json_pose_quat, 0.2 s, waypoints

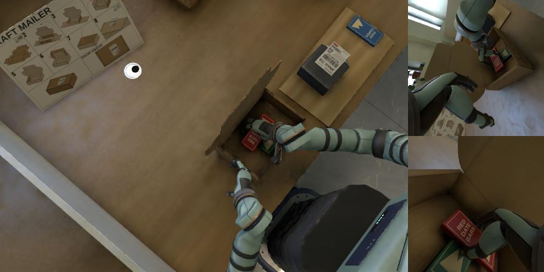R 475 -100 34, 1 0 -100, 100 2 1, 47, tips 13 9 105, 18 69 105, 3 70 105. L 438 90 176, 40 16 -90, -47 88 -5, 66, tips 12 -1 105, 18 -79 105, 3 -79 105. Base. Camera 413 255 1422, 13 -17 -98, -77 -64 0
{"right": {"position": [0.475, -0.100, 0.034], "rotation": [0.006, 0.700, 0.714, 0.003], "gripper": 0.047, "thumb": [0.013, 0.009, 0.105], "index": [0.018, 0.069, 0.105], "middle": [0.003, 0.070, 0.105]}, "left": {"position": [0.438, 0.090, 0.176], "rotation": [0.219, -0.243, 0.945, 0.031], "gripper": 0.066, "thumb": [0.012, -0.001, 0.105], "index": [0.018, -0.079, 0.105], "middle": [0.003, -0.079, 0.105]}, "base": [0.000, 0.000, 0.000]}

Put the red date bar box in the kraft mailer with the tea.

{"right": {"position": [0.475, -0.100, 0.032], "gripper": 0.067, "thumb": [0.013, -0.002, 0.105], "index": [0.018, 0.081, 0.105], "middle": [0.003, 0.081, 0.105]}, "left": {"position": [0.439, 0.090, 0.176], "rotation": [0.219, -0.243, 0.944, 0.031], "thumb": [0.012, 0.000, 0.105]}}
